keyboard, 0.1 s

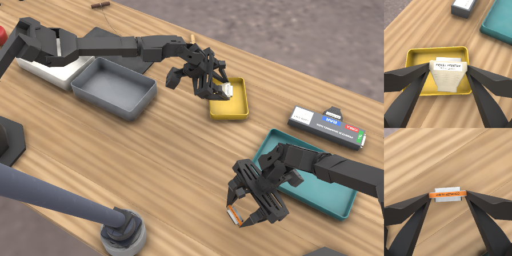R 108 786 350, -41 88 -22, -48 -1 88, 53. L 95 762 709, 62 79 2, -7 7 -100, 54. Camera 838, 0 80 60, 100 0 0

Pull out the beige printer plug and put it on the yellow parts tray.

R> d1 f7 s2 q1 x10 L> d2 f8 w3 x10
